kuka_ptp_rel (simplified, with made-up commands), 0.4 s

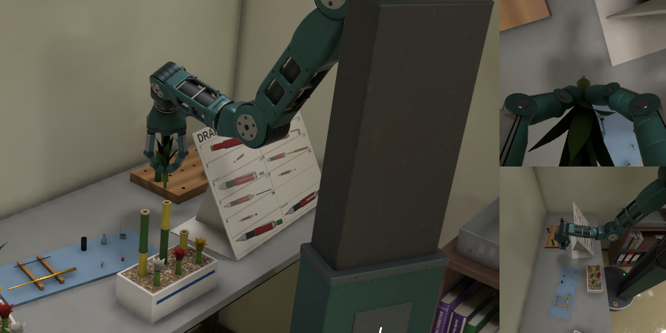R joints -24 22 77 -27 -71 -136, 523 148 142, -4 -2 -100, -95 30 3, 7, tips 0 -10 152, 10 6 152, -11 6 152. Torso joints 822. Base. Camera -1099 755 988, 80 -41 -43, -41 -91 10

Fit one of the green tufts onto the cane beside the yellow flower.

PTP_REL {A1 -8.83, A2 -8.65, A3 19.42, A4 4.57, A5 -6.56, A6 -9.91}
GRIP(0.0)
